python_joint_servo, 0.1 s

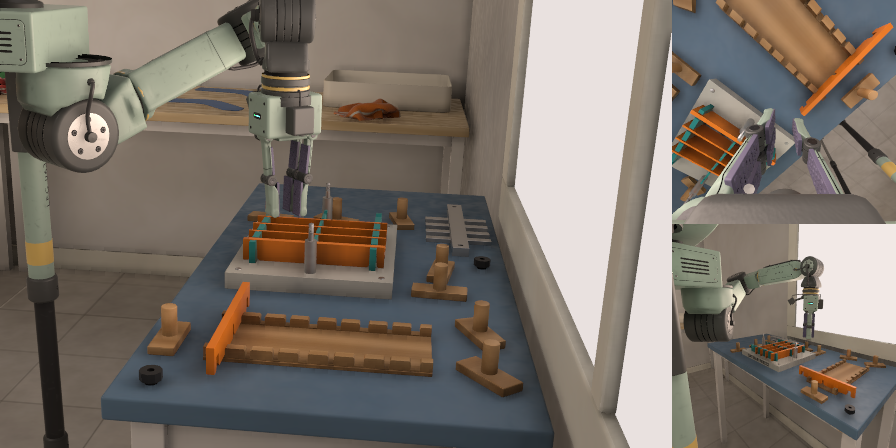R joints -53 110 69 125 -119 -95 -28, 562 -96 159, 0 1 -100, -76 -65 -1, 22. Torso joints 603. Base. Camera 728 -1208 468, -8 95 -29, 99 9 4
arm.servo_j([-0.917, 1.927, 1.197, 2.181, -2.072, -1.660, -0.484])
arm.gripper.move(0.022)
torso.move(0.603)
base.move(0.000, 0.000, 0.000)

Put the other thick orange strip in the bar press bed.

arm.servo_j([-0.764, 1.912, 1.204, 2.186, -2.057, -1.653, -0.359])
torso.move(0.604)
